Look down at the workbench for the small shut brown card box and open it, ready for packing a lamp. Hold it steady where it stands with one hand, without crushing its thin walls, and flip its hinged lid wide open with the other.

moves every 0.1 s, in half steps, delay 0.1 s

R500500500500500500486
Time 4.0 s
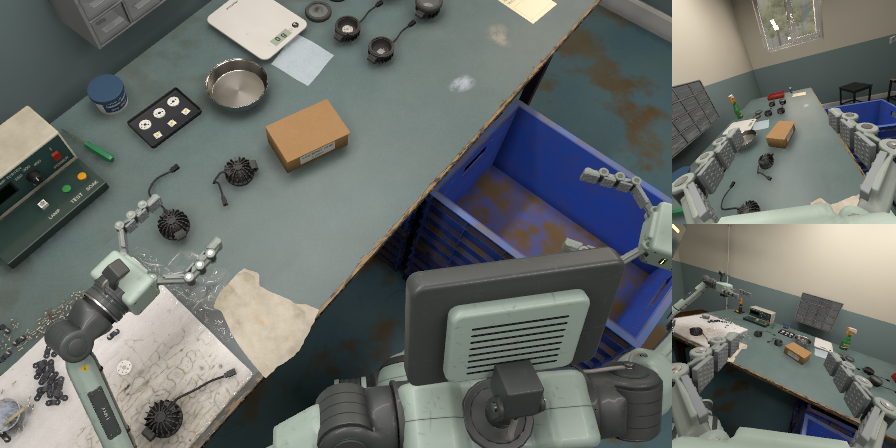C563 R591690353408507539538497592116e675767330 L442701353558507581581501442116e430759249

R492504513498502498500 L501506510498502502500
R477512533497506495471 L502516527495504503500
R460524553495510495500 L504526545493506507500
R444534567493512493465 L506536559493508509500
R433542571493514491500e503470523 L509542568490510511500
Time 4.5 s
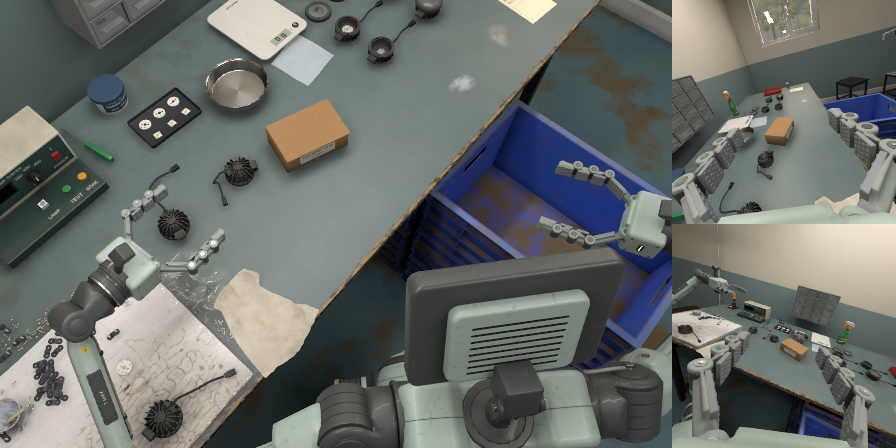C563 R584694361410511543543499590089e676764330 L443706360561513578579502438116e427755252

R430548569491514491476e489474537 L509544568490510511500
R427550562491514493500e475480547 L509546566490508511500
R425550560493516493476e460488557 L509546566490508513500
R425554558493516491500e443496563 L511546566488508512500
R424556554491514491478 L513546566488508511500
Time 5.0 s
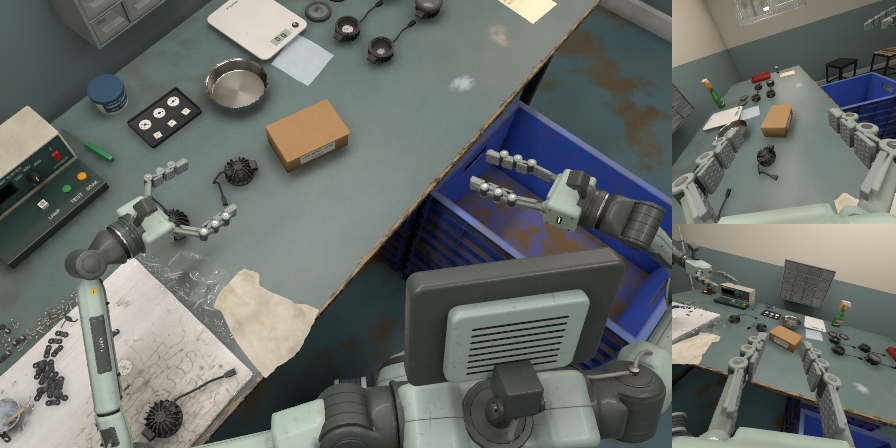C563 R564708380418523553555501584046e671758341 L446718379566527570572504430116e421743261

R424556552491514491500 L513546566490508511500
R422556552491516491476 L511548564490508511500
R422558550491514491500 L511548564490508511500
R422558550491514491477 L513548564490510513500
R422560550491514491500 L515548565490510513500
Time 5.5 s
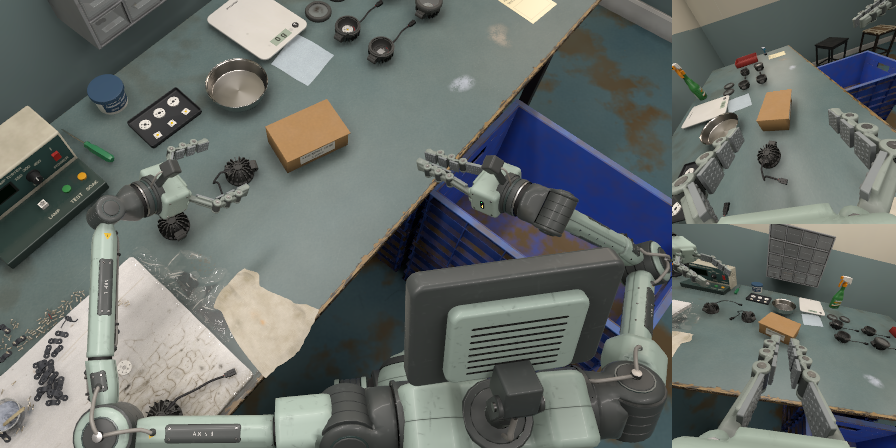C563 R542724394429535561566502575012e651760357 L449731397569540560564504423116e417724275

R421560547493514491500 L515550563490508511500
R421560546493514491500 L515550563490508511500
R421562546491514491500 L515550563490508511500
R423564546491516491500 L518552561490508513500e530458589
R423564544491516491500 L518554559490508513500e538462592
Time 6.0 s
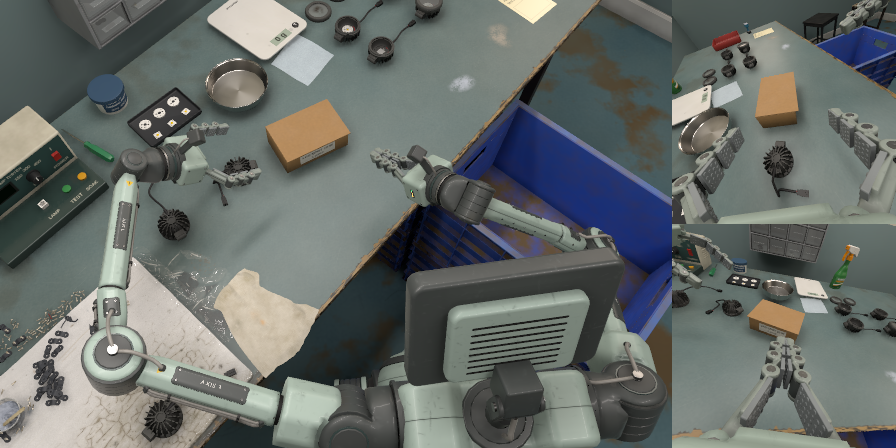C563 R520741408441546567576501565000e628762364 L454745415570553549556502417116e421707298

R430560541493512493500 L521550553490508511500e540474586
R440556538495510493500 L520548545491506509500e540484576
R453544532497508495500e457496502 L518538533495504507500e532490557
R464534523e483484508 L515528522497504508500e525494540
R480522515e499484506 L511518512497502506500e515496524
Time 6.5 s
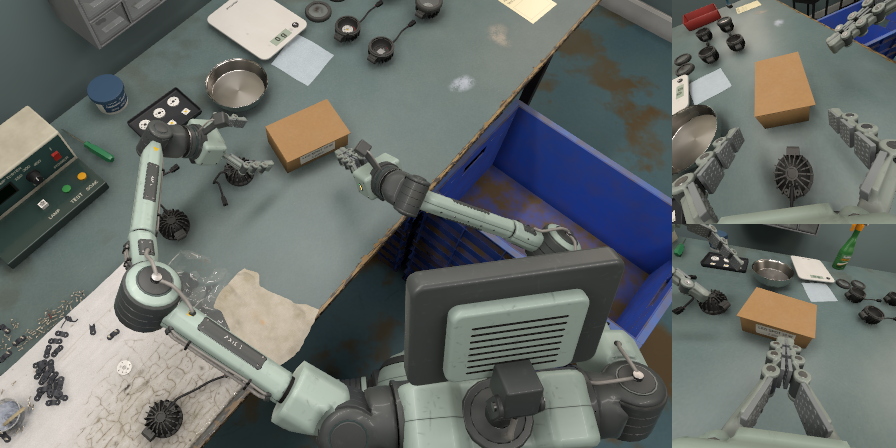C563 R504756419452553570582499557000e610762366 L459758427568562539550500413116e431700320

L505508505
hold
hold
R500502502 L500502502
R497508506 L505520505
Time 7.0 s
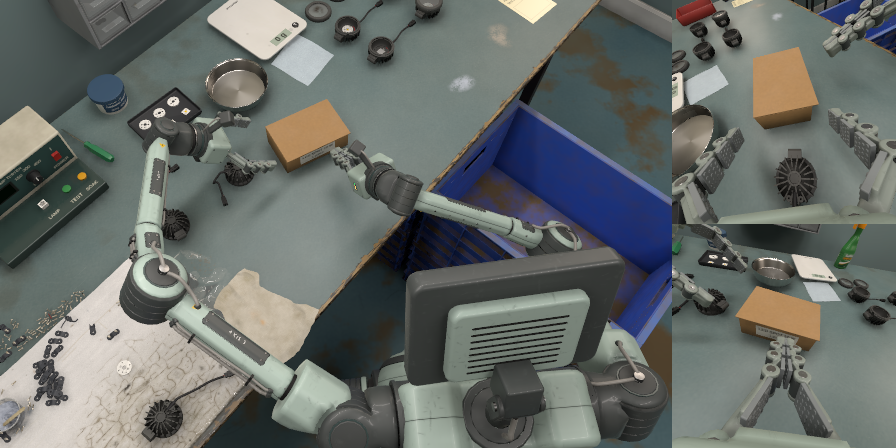C563 R502758420452553570582500557000e609760367 L460759428567564538549500413116e433700323

R493516509 L513540510e509510519
R490520511 L526548518500500498500e518506529
R490520511500498502500 L535544521
R490520513 L538536519
R490520515 L534532519e519504525
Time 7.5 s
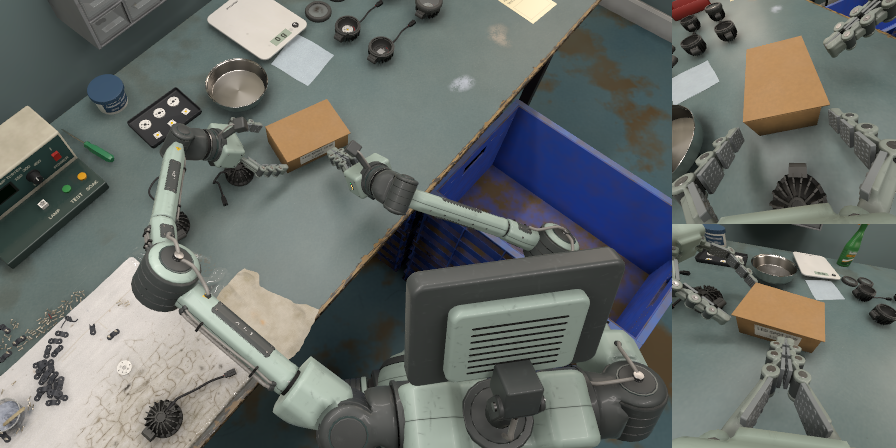C563 R501762422451553569582500558000e608761366 L465769432568563538549500413116e436702329

R490518515 L526524516e521496525
R490518515 L519518511500500500482e520494519
R490516513 L509508505
R490512513
R493508509
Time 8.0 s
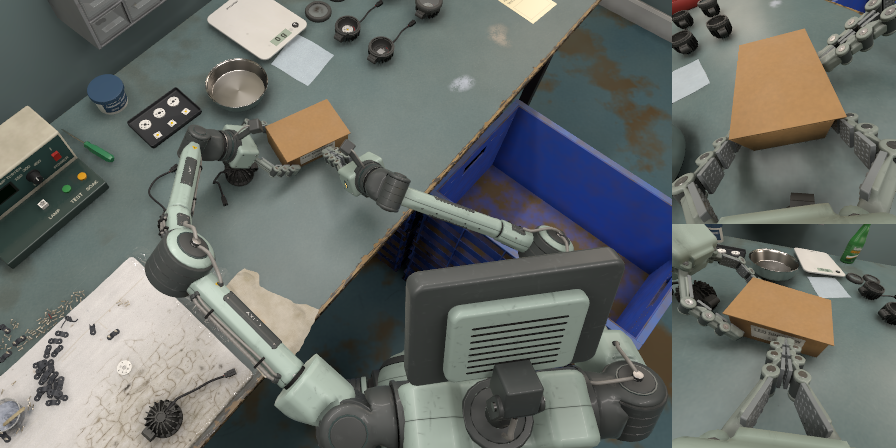C563 R497767427451553569582500558000e606762366 L471775435568563538549500413116e441702335

R495506507
hold
hold
hold
L500500500500500500497
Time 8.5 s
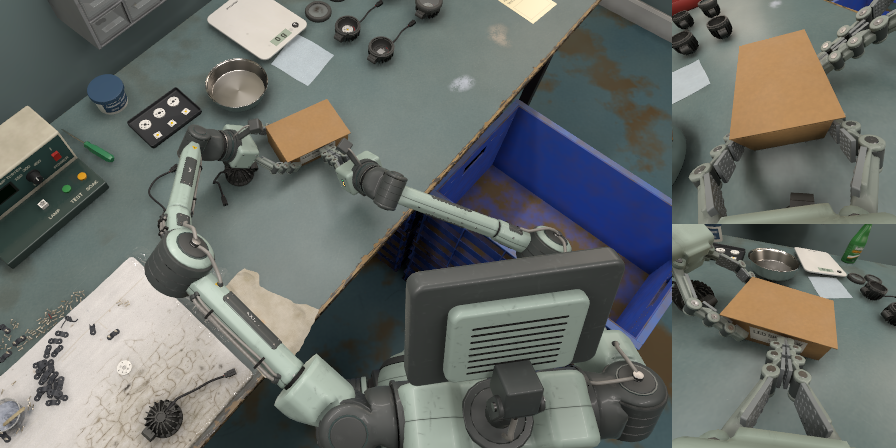C563 R496768428451553569581500558000e605762365 L471775435568563538549500413099e441702335

hold
hold
R500486500
R498472500498502500500 L500502500
R495462503
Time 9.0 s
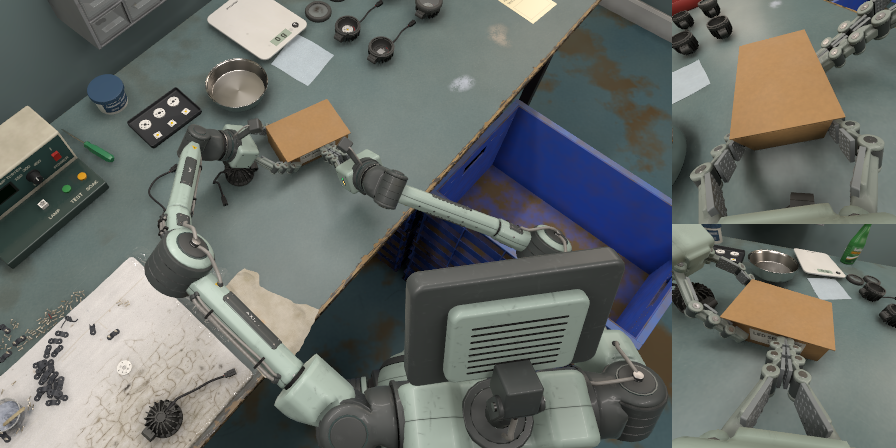C563 R497766428451553569582500558000e605762366 L471775435568563538549500413098e441702335

R495460507500500500500
R492456513
R487454520
R484452528
R481454536
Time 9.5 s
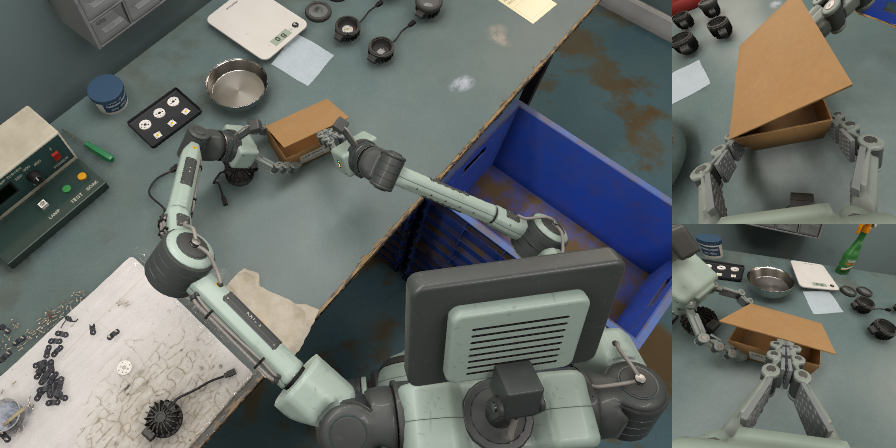C563 R494754432451553569582500557000e601755368 L471775435568563538549500413098e441702335

R478456541
R473460547e468442510
R470470552e471436508
R470478554e461444503
R470490554e458450498
